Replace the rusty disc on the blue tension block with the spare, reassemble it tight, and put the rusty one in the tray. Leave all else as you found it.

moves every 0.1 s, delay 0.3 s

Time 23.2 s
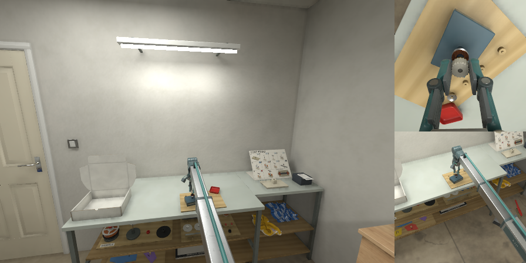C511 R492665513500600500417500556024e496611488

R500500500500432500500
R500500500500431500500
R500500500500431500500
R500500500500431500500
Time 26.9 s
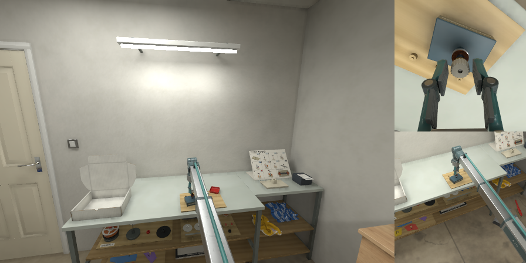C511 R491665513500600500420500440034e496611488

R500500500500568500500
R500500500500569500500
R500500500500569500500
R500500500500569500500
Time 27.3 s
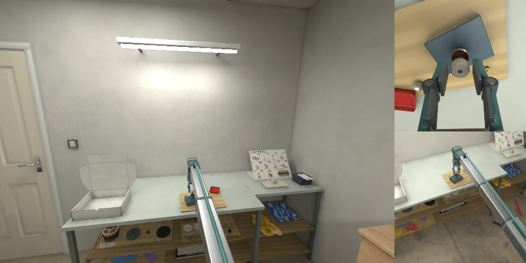C511 R491665513500600500402500517034e496611488

R500500500500568501500
R500500500500568501500
R500500500500568500500
R500500500500569500500
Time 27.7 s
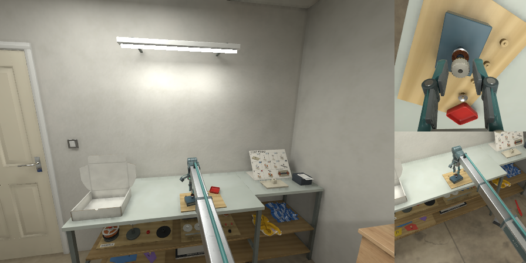C511 R491665513500600500446500584034e495611488

R500500500500569500500
R500500500500568500500
R500500500500565500500
R500500500500551500500
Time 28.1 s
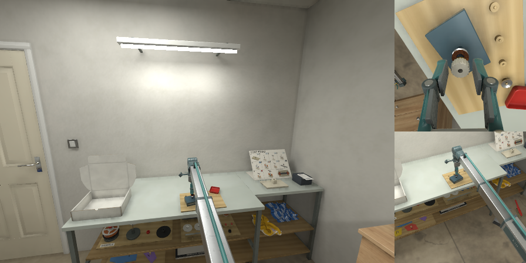C511 R491665513500600500524500597034e496611488

R500500500500535500465
R500500500500519500500
R500500500500510500500
hold
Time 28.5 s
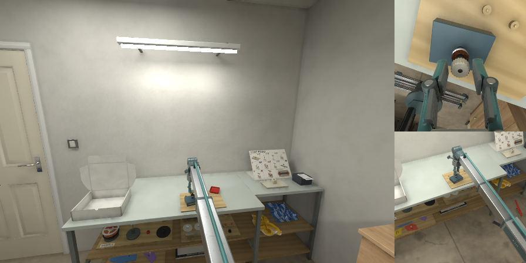C511 R491665513500600500584500554034e496611488

hold
hold
hold
hold
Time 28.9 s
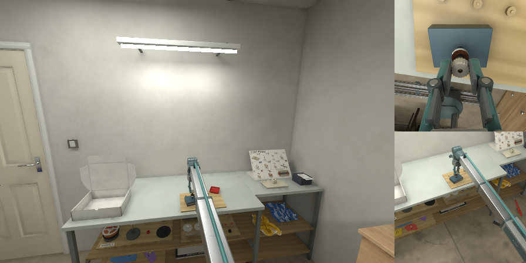C511 R491665513500600500593500538024e496611488

R500500500500477500500
R500500500500454500500
R500500500500437500500
R500500500500433500500
R500500500500432500500
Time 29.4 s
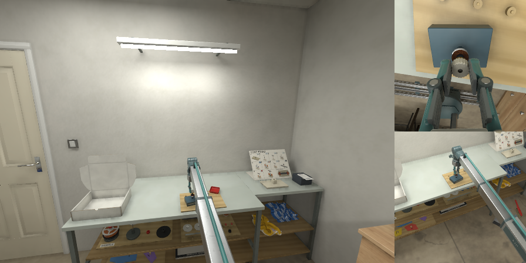C511 R491665513500600500590500543024e496611488

R500500500500432500500
R500500500500431500500
R500500500500431500500
R500500500500431500500
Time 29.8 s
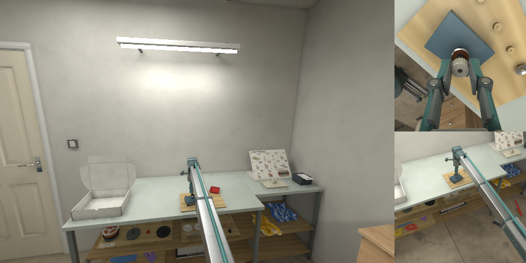C511 R492665513500600500535500594024e496611488

R500500500500431500500
R500500500500431500500
R500500500500431500500
R500500500500431500500
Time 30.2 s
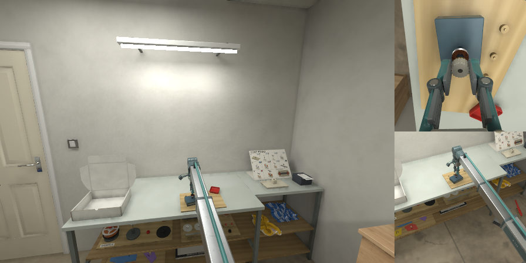C511 R492665513500600500456500590024e496611488

R500500500500431500500
R500500500500431500500
R500500500500432500500
R500500500500432500500
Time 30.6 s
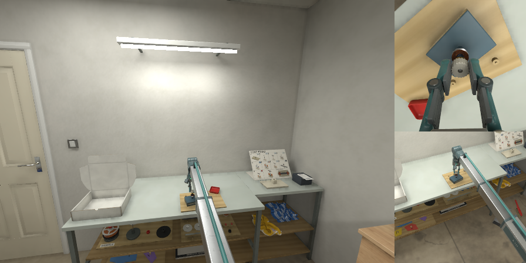C511 R492665513500600500404500528024e496611488

R500500500500431500500
R500500500500431500500
R500500500500431500500
R500500500500431500500
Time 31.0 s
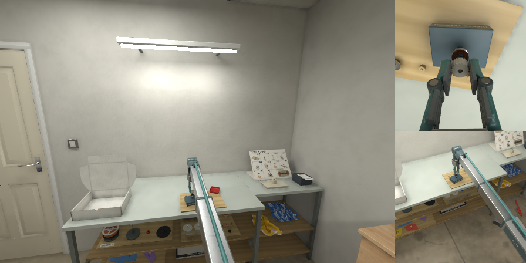C511 R491665513500600500414500449024e496611488

R500500500500431500500
R500500500500431500500
R500500500500431500500
R500500500500431500500
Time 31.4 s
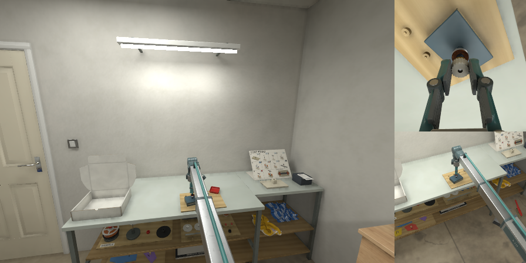C511 R491665513500600500479500402024e496611488

R500500500500431500500
R500500500500432500500
R500500500500434500500
R500500500500448500500
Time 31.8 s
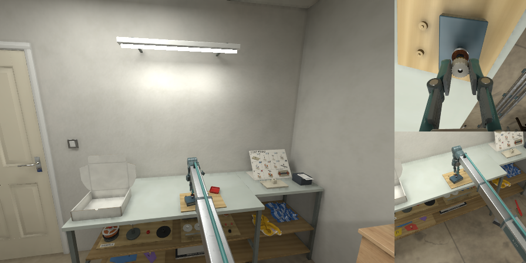C511 R491665513500600500557500418024e495611488

R500500500500465500510
R500500500500483500500
R500500500500493500500
hold
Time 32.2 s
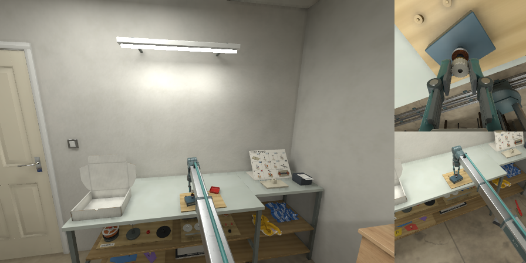C511 R491665513500600500598500481024e495611488

hold
hold
R500500500500523500500
R500500500500546500500
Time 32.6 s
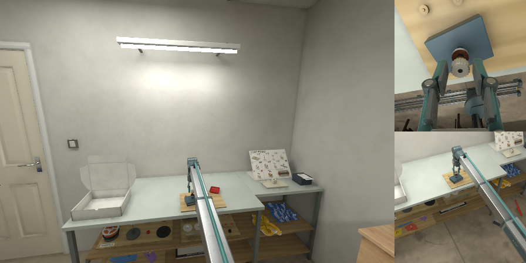C511 R491665513500600500600500496034e496611488

R500500500500562500500
R500500500500567500500
R500500500500568500500
R500500500500569500500
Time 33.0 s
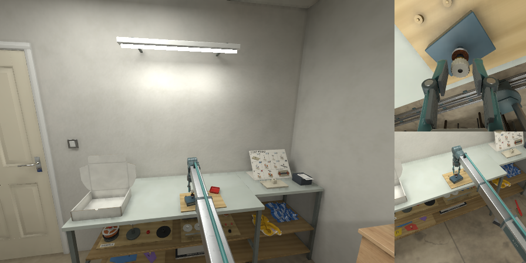C511 R491665513500600500594500465034e496611488

R500500500500568500500
R500500500500568500500
R500500500500568500500
R500500500500569500500
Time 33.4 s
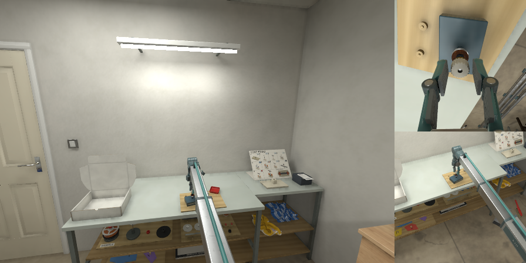C511 R491665513500600500539500408034e496611488

R500500500500569500500
R500500500500569500500
R500500500500568500500
R500500500500568500500
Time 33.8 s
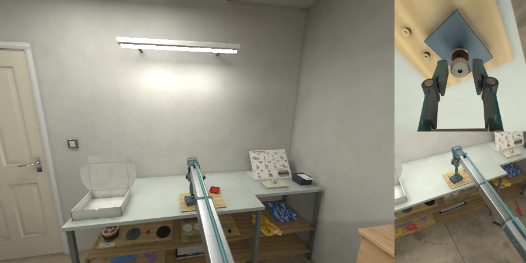C511 R491665513500600500460500409034e496611488

R500500500500568500500
R500500500500569500500
R500500500500569500500
R500500501500569500500
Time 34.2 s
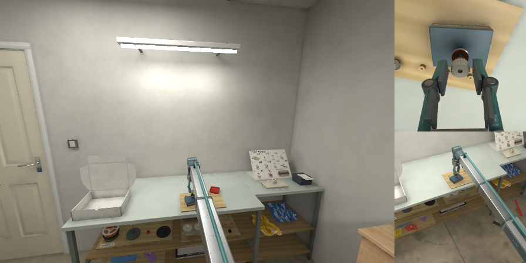C511 R491665513500600500406500467034e496611488

R500500500500568500500
R500500500500568500500
R500500500500568500500
R500500500500569500500
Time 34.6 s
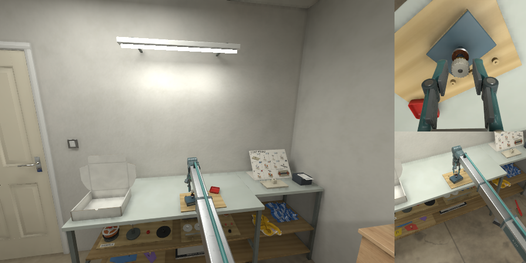C511 R491665513500600500412500547034e495611488

R500500500500569500500
R500500500500568500500
R500500500501568500500
R500500500501568500500
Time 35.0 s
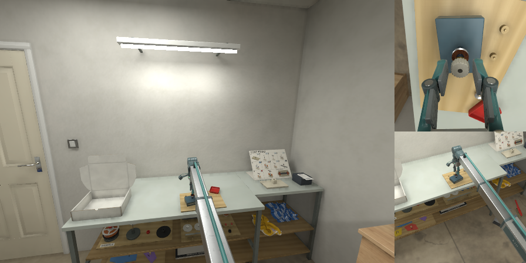C511 R491665513500600500474500596034e496611488

R500500500500569500500
R500500500500566500500
R500500500500552500500
R500500500500534500465
